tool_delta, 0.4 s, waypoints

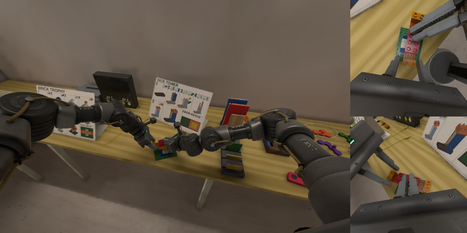R -50 585 459, -58 57 58, 71 2 70, 6. L -116 605 446, 41 90 11, 25 0 -97, 45. Base. Camera 698, 0 67 74, 100 0 0

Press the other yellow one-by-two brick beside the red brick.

R522500483500499500502 L507499486500500500500 B500500500
